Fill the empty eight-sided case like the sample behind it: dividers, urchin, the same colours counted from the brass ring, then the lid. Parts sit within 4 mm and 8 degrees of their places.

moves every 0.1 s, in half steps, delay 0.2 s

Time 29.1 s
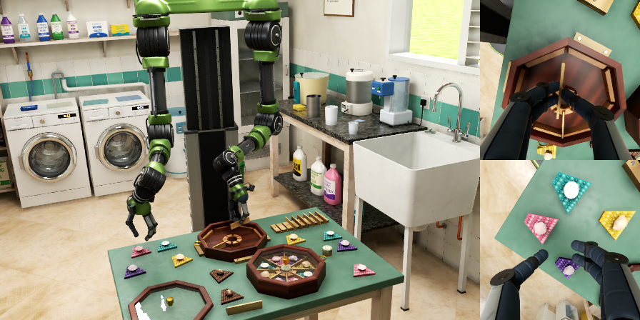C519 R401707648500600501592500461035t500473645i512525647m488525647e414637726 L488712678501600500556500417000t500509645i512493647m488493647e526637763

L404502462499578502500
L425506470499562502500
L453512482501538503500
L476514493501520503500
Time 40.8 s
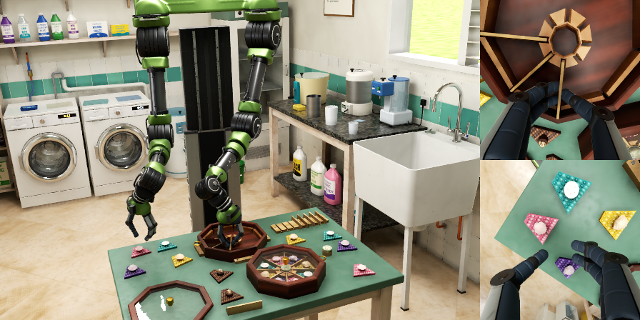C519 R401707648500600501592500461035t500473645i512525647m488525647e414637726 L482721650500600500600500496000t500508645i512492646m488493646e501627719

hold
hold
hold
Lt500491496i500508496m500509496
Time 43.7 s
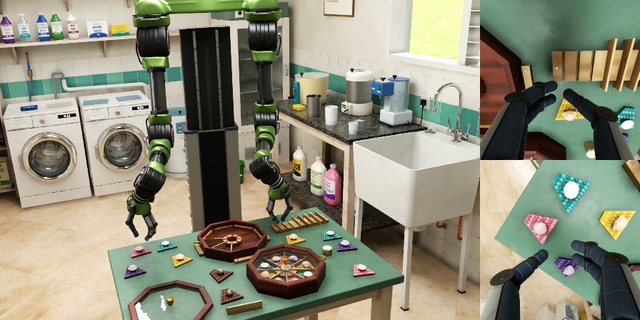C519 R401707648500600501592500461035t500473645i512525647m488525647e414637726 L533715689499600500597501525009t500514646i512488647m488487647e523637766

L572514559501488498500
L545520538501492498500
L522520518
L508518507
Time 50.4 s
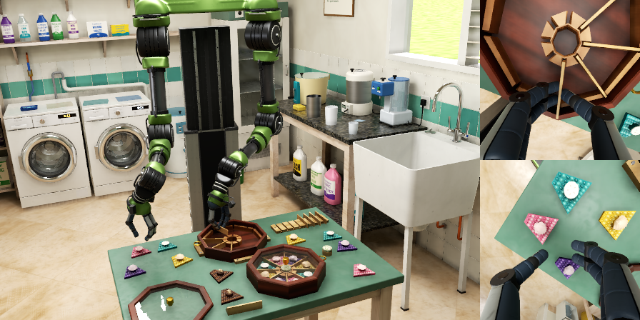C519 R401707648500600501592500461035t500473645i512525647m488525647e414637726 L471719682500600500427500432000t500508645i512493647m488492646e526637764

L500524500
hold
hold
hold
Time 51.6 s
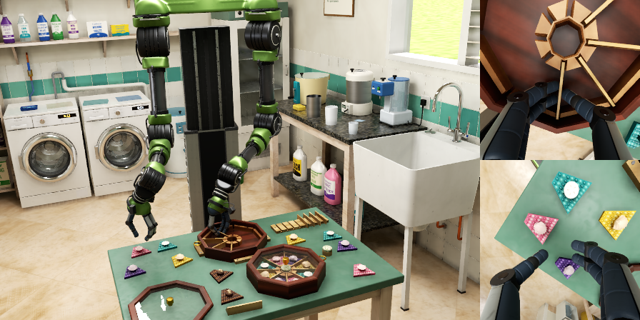C519 R401707648500600501592500461035t500473645i512525647m488525647e414637726 L470725682500600500427500432004t500511645i512490647m488490647e525638762

Lt500502500m500498500
hold
L501496503
L501480503
L503462502500502500500i500501500
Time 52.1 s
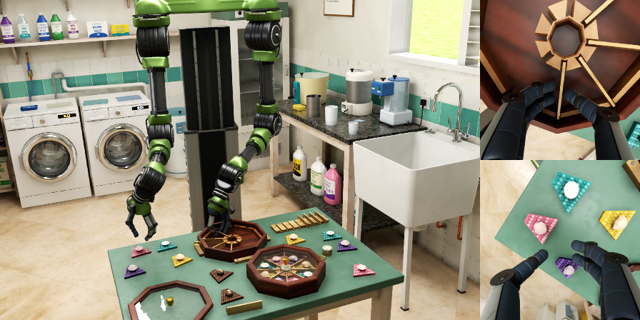C519 R401707648500600501592500461035t500473645i512525647m488525647e414637726 L470725682500600500427500432012t500515645i512485647m488486647e525638762

L519446507500520500500t500496499i500504499m500503499
L538444511500542500500t500498500i500502500m500501500
L562460518500570500500t500495499i500504499m500504499
L574478520500588500500t500501500i500499500m500500501
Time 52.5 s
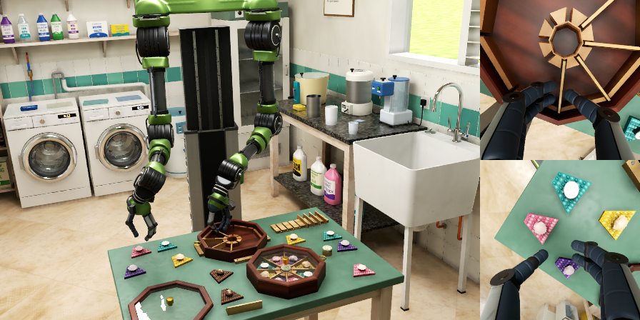C519 R401707648500600501592500461035t500473645i512525647m488525647e414637726 L471722682500600500426500432012t500515645i512486647m488486647e526637764

L585492522499604502500i500499500
L590498520497612501500t500502501
L591498514493618500500
L590496504487620499500
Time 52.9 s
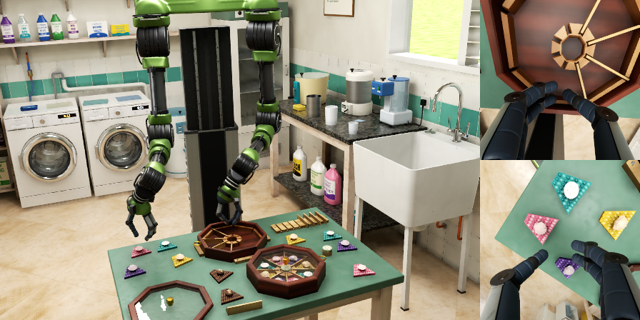C519 R401707648500600501592500461035t500473645i512525647m488525647e414637726 L483715685500600501403501474008t500513645i512488646m488488647e526637769

L593496496483622497500
L596496494482620494500
L601496494482620487500
L604496496482618483500
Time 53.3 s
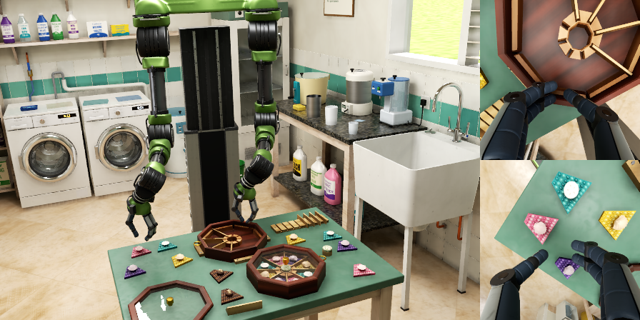C519 R401707648500600501592500461035t500473645i512525647m488525647e414637726 L498715686498600493410501543010t500514646i512487646m488487647e523637766

L608496498485618478500
L612498503488618472500
L614500516495618469500
L616500531503618467500
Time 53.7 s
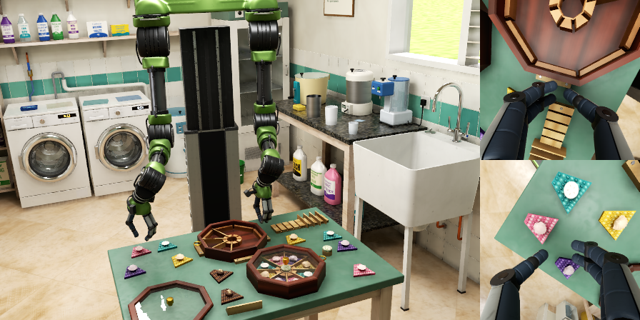C519 R401707648500600501592500461035t500473645i512525647m488525647e414637726 L515714685497599483458514590010t500514646i512487646m488487647e522638763

L614502543509620468500
L611502551514620471500
L606504557519618479500
L597504559521616484500
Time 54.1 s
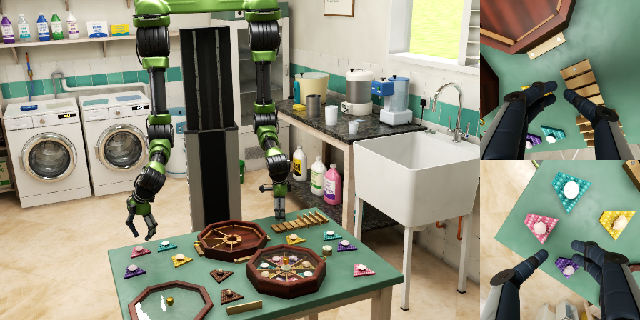C519 R401707648500600501592500461035t500473645i512525647m488525647e414637726 L534714689500599483528516595010t500514646i512487646m488487647e522637766

L579510558521602492500
L562516553518586497500
L539522537513558498500
L521522519506532497500
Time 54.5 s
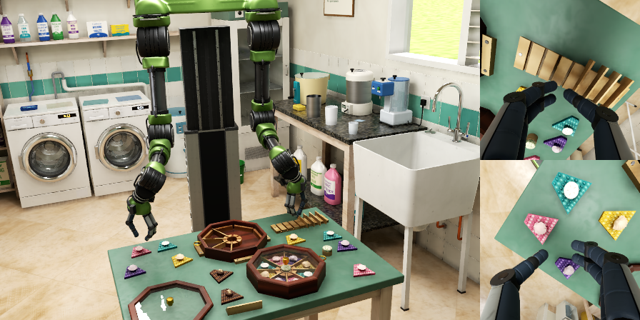C519 R401707648500600501592500461035t500473645i512525647m488525647e414637726 L549715698500600492577505563010t500514646i512487646m488487647e519636774

L509520508502514497500
L503514502
hold
hold
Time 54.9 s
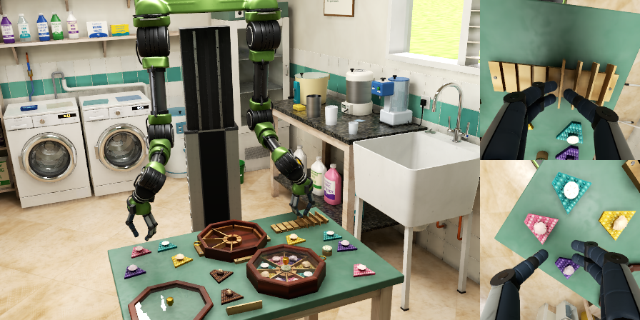C519 R401707648500600501592500461035t500473645i512525647m488525647e414637726 L556719704499600500594500535010t500514646i512487646m488487647e517636776

L499500502
hold
hold
L501512503
L501524503
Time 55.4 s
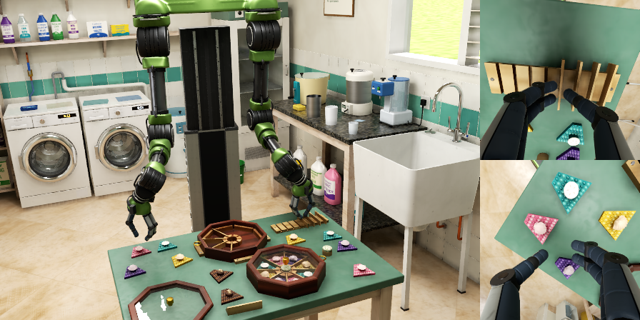C519 R401707648500600501592500461035t500473645i512525647m488525647e414637726 L556720704500600500594500534010t500514646i512487646m488487647e517636776

L501530503
L501526503
L499516502
hold
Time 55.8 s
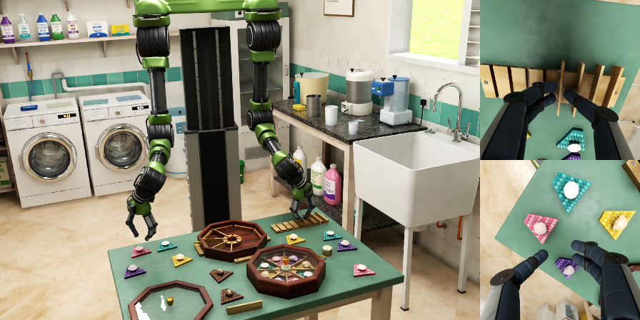C519 R401707648500600501592500461035t500473645i512525647m488525647e414637726 L556724704500600500594500534010t500514646i512487646m488487647e517636775

L499502502
Lt500496500i500504500m500505500
Lt500495500m500506500
Lt500495500i500505500
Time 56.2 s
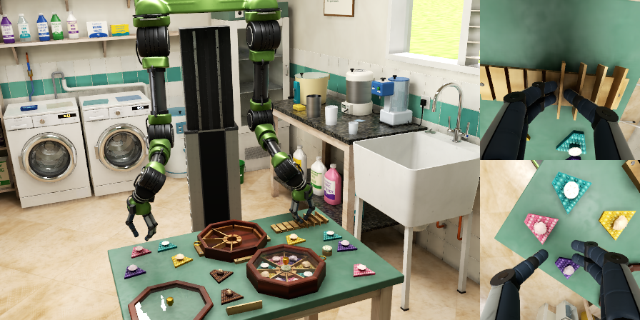C519 R401707648500600500592500461035t500473645i512525647m488525647e414637726 L556725704500600500594500534009t500514646i512487646m488488647e517636775

Lt500495500i500505500m500506500
Lt500499500i500505500m500501500
Lt500494497i500503498m500505497
Lt500489494i500507496m500509495
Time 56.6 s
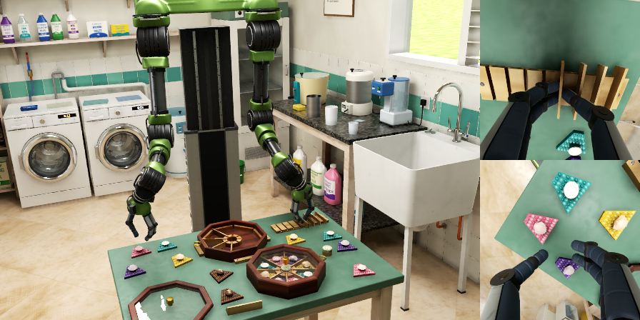C519 R401707648500600501592500461035t500473645i512525647m488525647e414637726 L556725704500600500594500534001t500510646i512492647m488492648e517636775

Lt500484492i500510495m500512494
L499498502i500510495
L501482503t500486493
L497460501500498500500
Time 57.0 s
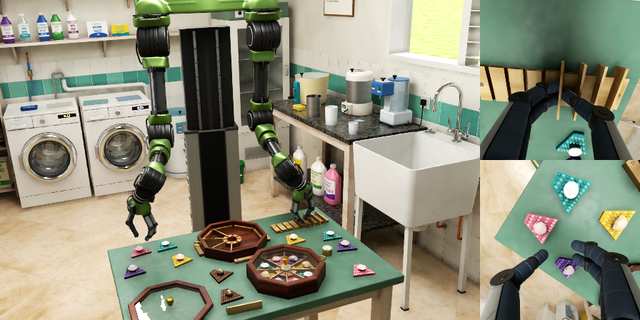C519 R401707648500600501592500461035t500473645i512525647m488525647e414637726 L556726704500600500594500534000t500508645i512492646m488493646e517636775

L489436491500496500500
L473424479500494500500
L445440459500490500500
L420466439499486502500
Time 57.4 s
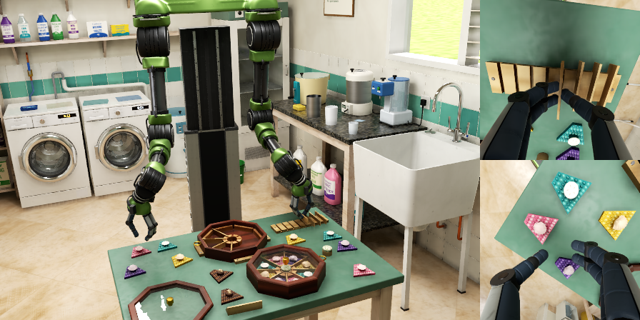C519 R401707648500600501592500461035t500473645i512525647m488525647e414637726 L555720704500600500594500535000t500508645i512492646m488493646e517636776

L403488424499484502500
L396496416501482503500
L395496415502480501500
L394496417502480501500
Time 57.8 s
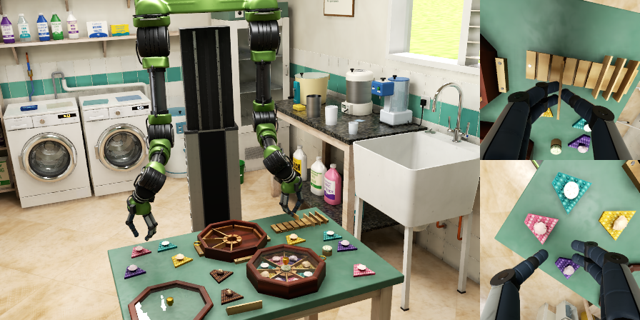C519 R401707648500600501592500461035t500473645i512525647m488525647e414637726 L542712693500600499590500543000t500508645i512492646m488493646e521637771

L393496418500480500500
L394498417499480502500
L393496414498480503500
L395496410496482502500
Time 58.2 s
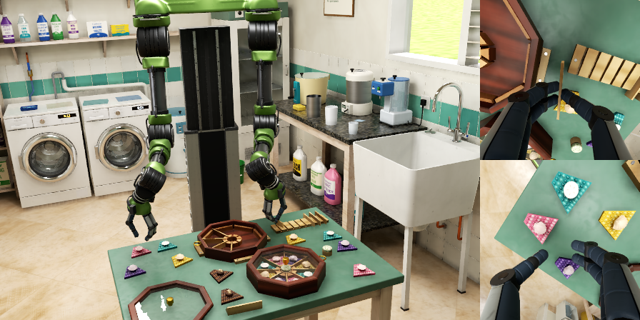C519 R401707648500600501592500461035t500473645i512525647m488525647e414637726 L526712680501600500586499552000t500508645i512492646m488493646e522638754

L397496414496482502500
L402496422499482502500
L416500437501484503500
L434506454503488502500
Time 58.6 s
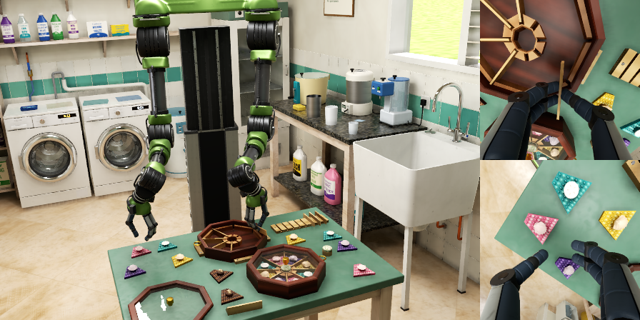C519 R401707648500600501592500461035t500473645i512525647m488525647e414637726 L506712663500600498578501562000t500508645i512492646m488493646e516635735

L460512474
L479514488
L494512499t500487494i500511495
L502510501
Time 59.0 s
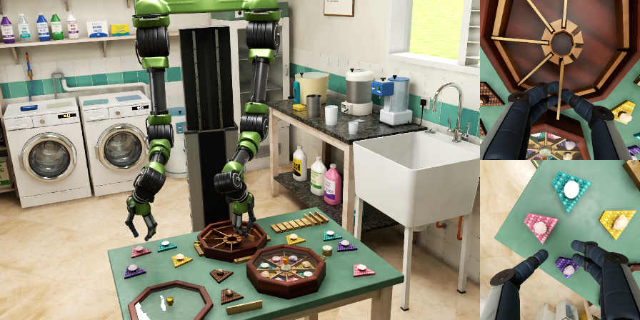C519 R401707648500600501592500461035t500473645i512525647m488525647e414637726 L495713655500600500574500567000t500508645i512492646m488493646e509629721

hold
L502502501
hold
hold
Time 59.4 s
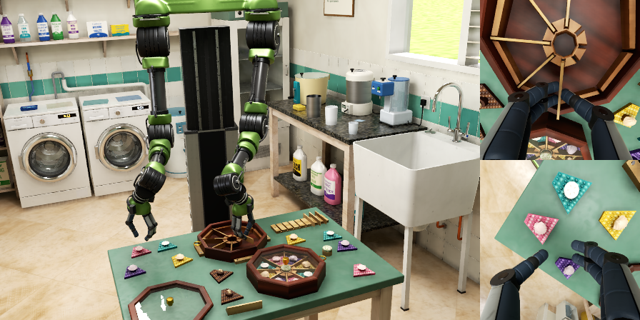C519 R401707648500600501592500461035t500473645i512525647m488525647e414637726 L494715655500600500574500567000t500508645i512492646m488493646e509628719

L502500504
L504502505
L505508503
L503514502
L503520499
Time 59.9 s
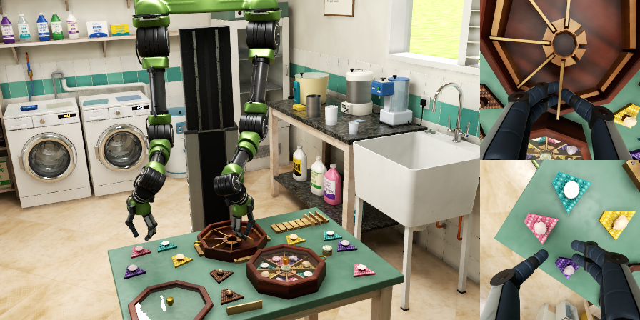C519 R401707648500600501592500461035t500473645i512525647m488525647e414637726 L495715655500600500574500567000t500508645i512492646m488493646e509628719

L503522499
L503526499
L502528501
L501532503
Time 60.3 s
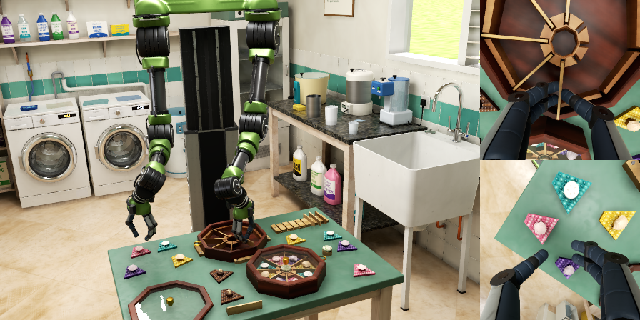C519 R401707648500600501592500461035t500473645i512525647m488525647e414637726 L495719654500600500574500567000t500508645i512492646m488493646e508628717

L502532504
L502522504
hold
hold
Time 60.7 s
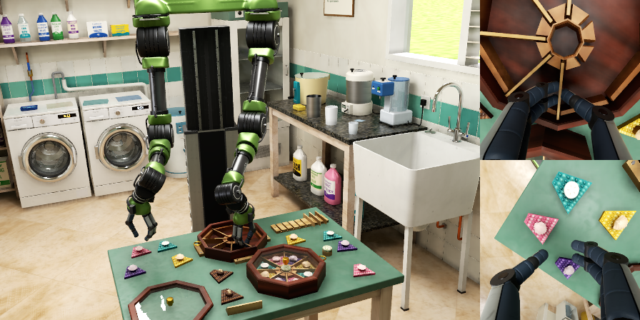C519 R401707648500600501592500461035t500473645i512525647m488525647e414637726 L495724654500600500574500567000t500508645i512492646m488493646e507626714

L501500503
hold
hold
hold
Lt500494498i500506498m500506498
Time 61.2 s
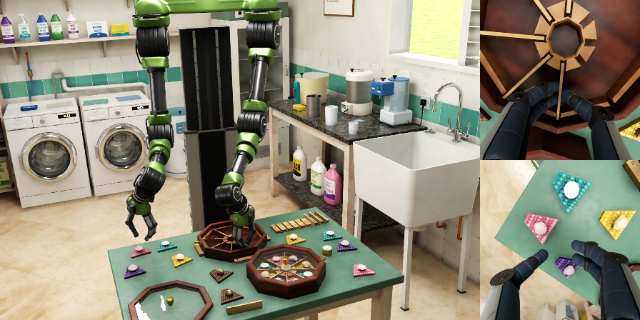C519 R401707648500600501592500461035t500473645i512525647m488525647e414637726 L495725654500600500574500567000t500508645i512492646m488493646e507625713

Lt500499500i500501500m500501500
Lt500501500i500498500m500498500
Lt500502500i500497500m500497500
Lt500504500i500496500m500496500
hold
Li500497500m500496500
Lt500502500
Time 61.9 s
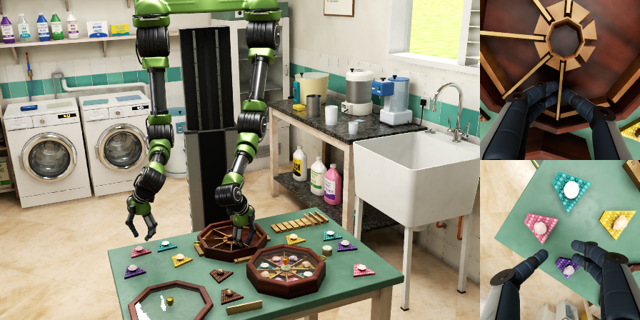C519 R401707648500600501592500461035t500473645i512525647m488525647e414637726 L495725655500600500574500567005t500511645i512489646m488490647e507625713

Lt500502500
Li500499500
L502488501
L502470501
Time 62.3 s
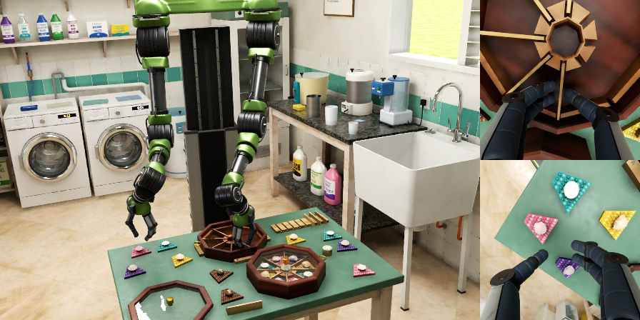C519 R401707648500600501592500461035t500473645i512525647m488525647e414637726 L495725655500600500574500567011t500515645i512486646m488486647e507625713

L513452510500504500500t500498499i500501499m500502499
L532444528500506500500t500494498i500505499m500506498
L561450550500510500500t500498499i500502500m500503499
L587470569500514500500t500494498i500505499m500505499
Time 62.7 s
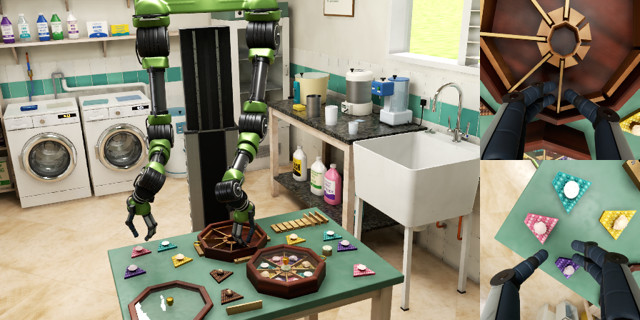C519 R401707648500600501592500461035t500473645i512525647m488525647e414637726 L496720655500600500575500566010t500514645i512487646m488487646e508627716

L605488582498516499500t500502501i500498501m500498501
L611498588498518499500t500503502i500498501
L612500589500518500500
L611500588501518498500
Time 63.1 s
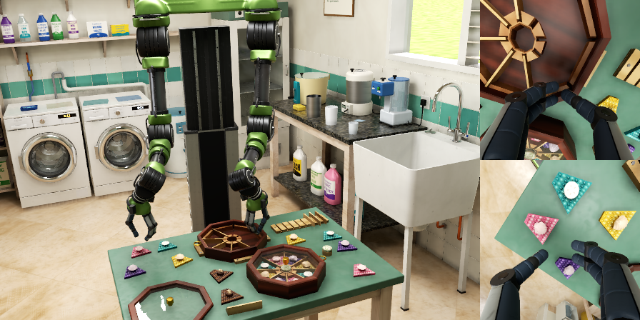C519 R401707648500600501592500461035t500473645i512525647m488525647e414637726 L510715666499600500580501560005t500511644i512489646m488490646e516634733

L612500586501518498500
L609500587499518497500
L609500587499518497500
L609500587499518497500
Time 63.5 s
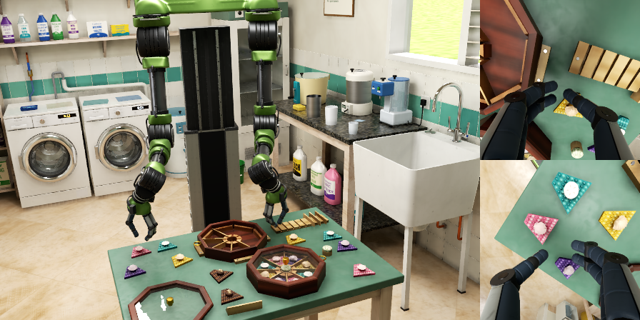C519 R401707648500600501592500461035t500473645i512525647m488525647e414637726 L529715681499600500586501551009t500514646i512488647m488488646e522638753

L609500587501518498500
L608502584501518498500
L599506577499516497500
L583512565499514497500
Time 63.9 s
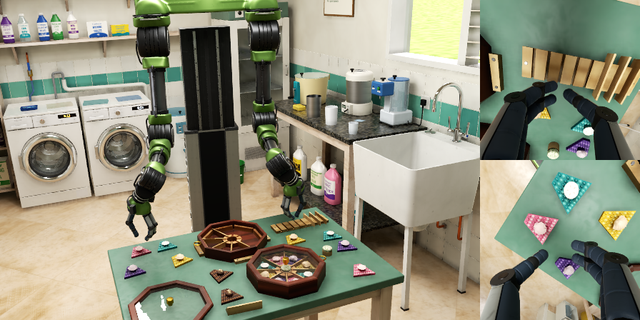C519 R401707648500600501592500461035t500473645i512525647m488525647e414637726 L548715696499600500591501542009t500514646i512488647m488488646e521637769

L558516548
L533520526498506499500
L515520514
L506516506
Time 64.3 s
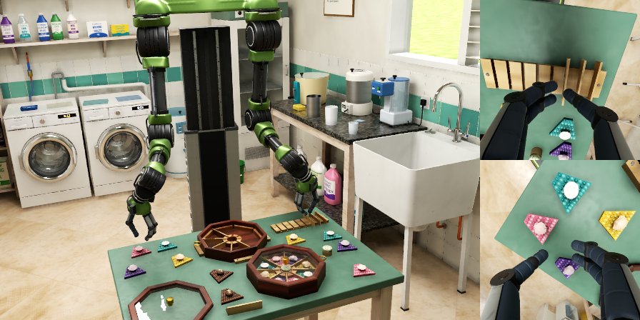C519 R401707648500600501592500461035t500473645i512525647m488525647e414637726 L560717705499600500594501535009t500514646i512488647m488488646e515636776

L502510501
hold
hold
L499500502
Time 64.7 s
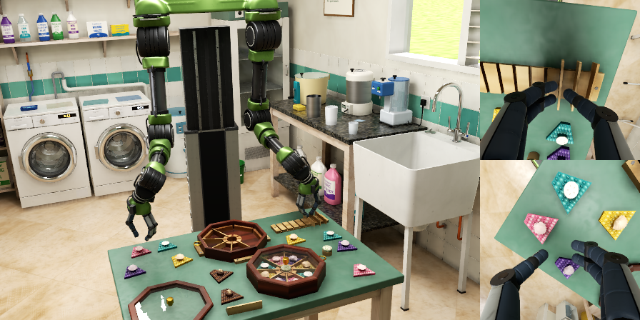C519 R401707648500600501592500461035t500473645i512525647m488525647e414637726 L562720707500600500594501534009t500514646i512488647m488488646e514635776

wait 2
L499512502
L499524502500498500500
L499530502
L501526503
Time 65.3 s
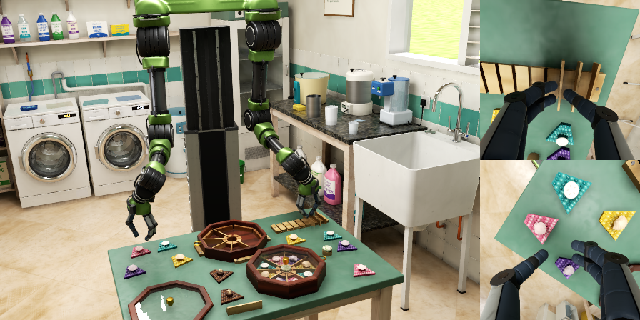C519 R401707648500600501592500461035t500473645i512525647m488525647e414637726 L562721707500600500594500534009t500514646i512488647m488488646e515636776

L501516503
hold
L500502500
Lt500496500i500504500m500504500
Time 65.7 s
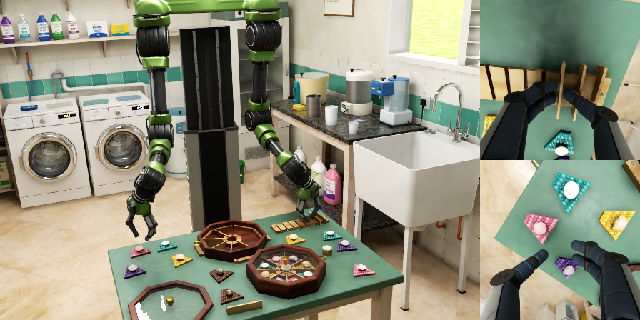C519 R401707648500600501592500461035t500473645i512525647m488525647e414637726 L562725707500600500594500535009t500514645i512488647m488488646e515636774

Lt500495500i500505500
Lt500495500i500505500m500505500
Lt500495500i500505500m500505500
Lt500499500i500501500m500501500
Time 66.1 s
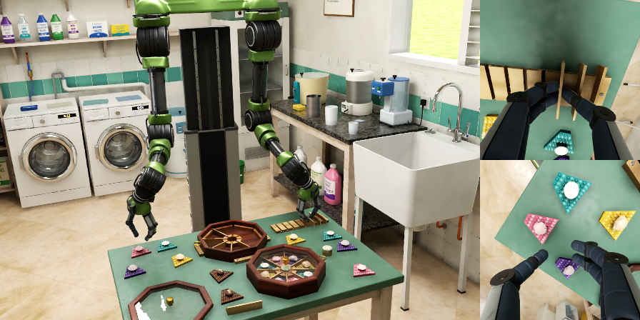C519 R401707648500600501592500461035t500473645i512525647m488525647e414637726 L562725707500600500594500535003t500511646i512491647m488491647e515636774

Lt500494497i500505498m500504498
Lt500488494i500509496m500508496
Lt500485492i500511494m500511494
L499498502m500510495
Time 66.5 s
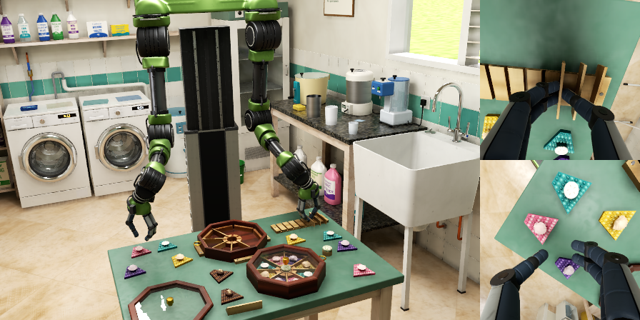C519 R401707648500600501592500461035t500473645i512525647m488525647e414637726 L562725707500600500594500535001t500510646i512492647m488492647e515636774

L501480503i500511495m500511495
L497458501t500487494
L485434498500502500500i500512495
L463424492500506500500
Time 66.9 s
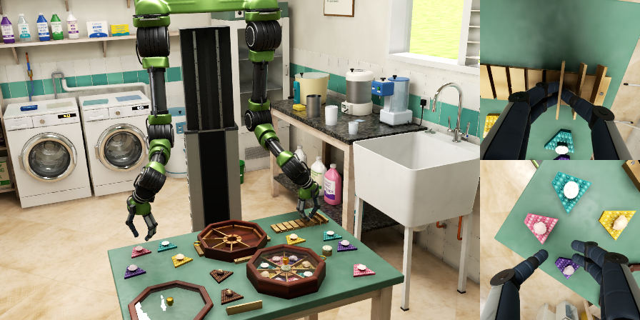C519 R401707648500600501592500461035t500473645i512525647m488525647e414637726 L562724707500600500594500535000t500508644i512492646m488492646e515636774

L427442485500512500500
L397466474500516500500
L376488471502518501500
L369496467500518500500
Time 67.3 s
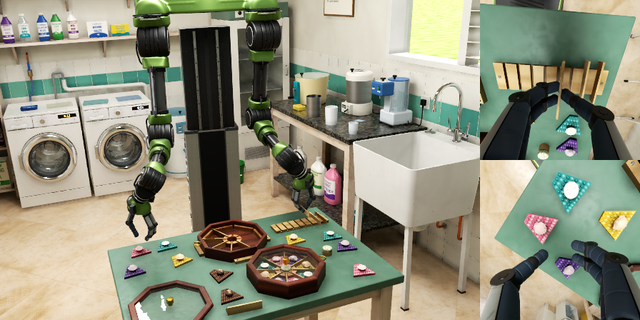C519 R401707648500600501592500461035t500473645i512525647m488525647e414637726 L557714705500600499595500532000t500508644i512493646m488492646e515635779

L366498468499518502500
L366500468499520502500
L366498468501520503500
L366498468501520503500
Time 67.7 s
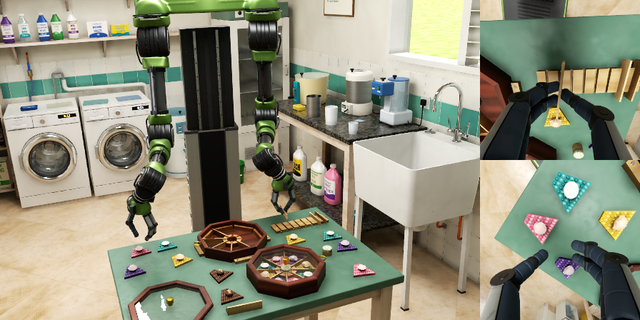C519 R401707648500600501592500461035t500473645i512525647m488525647e414637726 L533712699501600500598499521000t500508644i512493646m488492646e524635779

L366498468501520503500
L366498468501520503500
L366498468501518503500
L372500469501518503500
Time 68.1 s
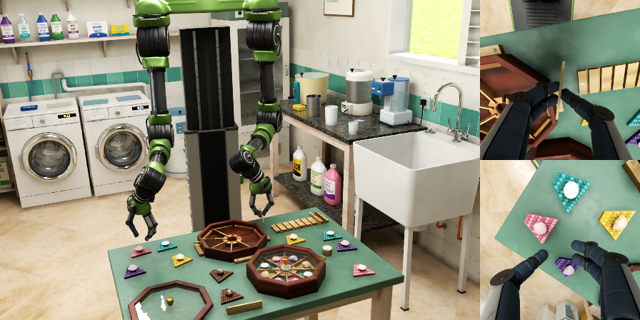C519 R401707648500600501592500461035t500473645i512525647m488525647e414637726 L513712694501600500599499510000t500508644i512493646m488492646e527637770

L389502472499516502500
L411506478499512502500
L443510487500508500500
L471514494
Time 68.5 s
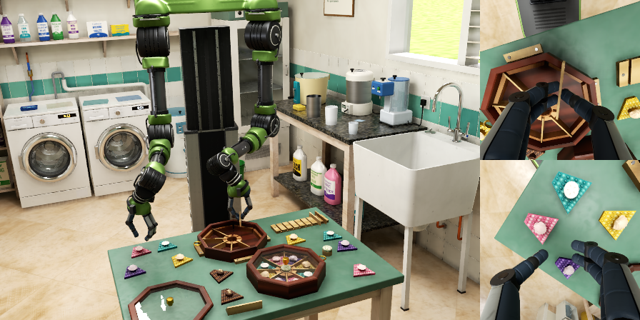C519 R401707648500600501592500461035t500473645i512525647m488525647e414637726 L489712687500600500600500498000t500508644i512493646m488492646e522638757

L491514499
L497512501
hold
hold
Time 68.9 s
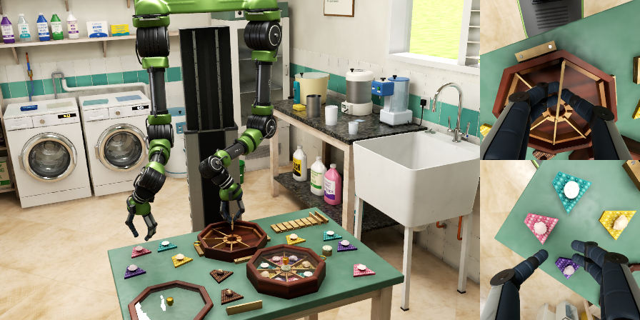C519 R401707648500600501592500461035t500473645i512525647m488525647e414637726 L483714686501600500600499496000t500508644i512493646m488492646e518637752

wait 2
L501500503499498502500
L499502502
L499508502
L498516503500498500500
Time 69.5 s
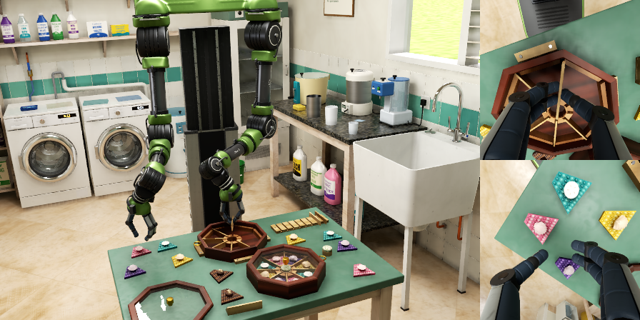C519 R401707648500600501592500461035t500473645i512525647m488525647e414637726 L483715686500600500600500496000t500508644i512493646m488492646e518637752

L500520504
L500522507
L501524505
L502530504
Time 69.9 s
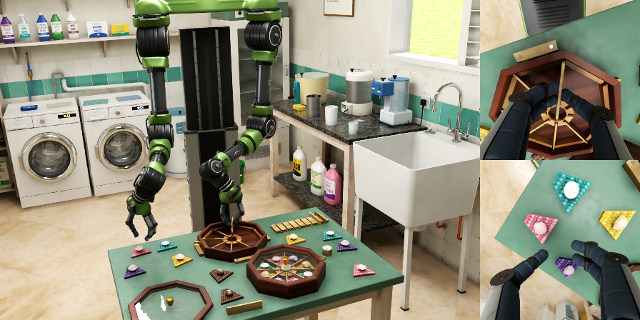C519 R401707648500600501592500461035t500473645i512525647m488525647e414637726 L483717686500600500600500497000t500508644i512493646m488492646e517637751

L502534501
L502534501
L502522501
hold
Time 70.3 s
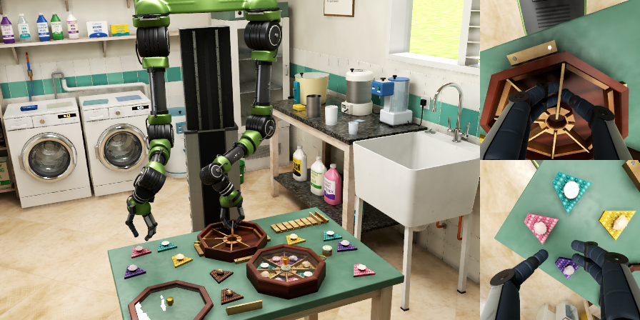C519 R401707648500600501592500461035t500473645i512525647m488525647e414637726 L483722686500600500600500497000t500508645i512493646m488492646e517637750

hold
hold
Lt500494498i500506498m500506498
Lt500501500i500501500m500501500
Lt500501500i500499500m500499500
